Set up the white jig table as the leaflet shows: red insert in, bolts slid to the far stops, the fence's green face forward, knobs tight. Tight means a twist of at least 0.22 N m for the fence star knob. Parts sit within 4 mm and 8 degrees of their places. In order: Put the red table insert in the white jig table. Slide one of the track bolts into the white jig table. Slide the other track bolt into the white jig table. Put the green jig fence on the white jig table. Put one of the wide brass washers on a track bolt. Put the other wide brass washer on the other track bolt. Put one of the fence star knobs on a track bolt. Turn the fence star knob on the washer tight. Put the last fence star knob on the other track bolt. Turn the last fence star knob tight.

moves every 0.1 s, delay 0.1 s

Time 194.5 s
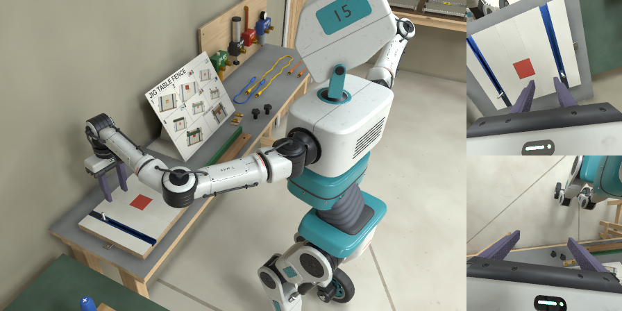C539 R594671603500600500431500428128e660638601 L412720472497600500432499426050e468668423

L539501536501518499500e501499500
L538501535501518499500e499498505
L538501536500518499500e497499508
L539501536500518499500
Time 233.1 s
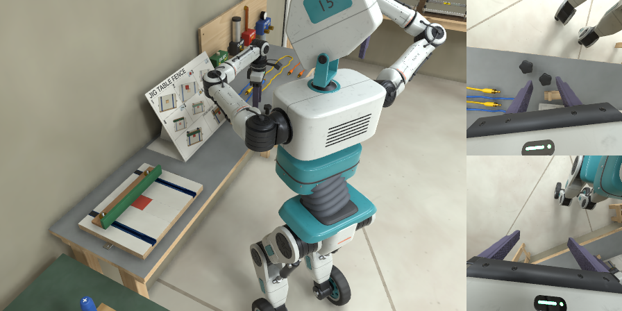C539 R619671608500600500412500452128e682638587 L529726612500600499477499403062e487665551

L499500500500499500500
hold
L499502500500500500488
L498509498
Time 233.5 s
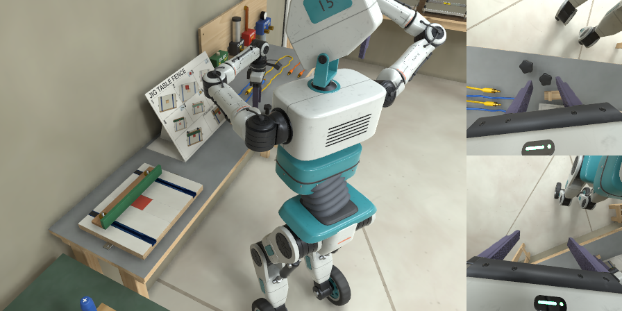C539 R619671608500600500412500452128e682638587 L529726612500600499478499403062e487665550

L496516497501499499500
L497518498
L499516499500499500500
L500510500
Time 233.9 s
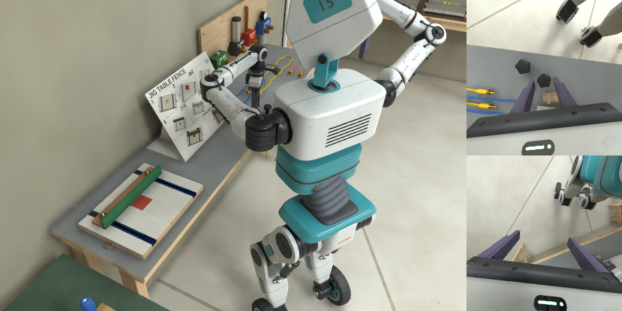C539 R619671608500600500412500452128e682638587 L527732611500600500478500402050e484670549

hold
hold
L500499500500500500460
L500499500500500500460
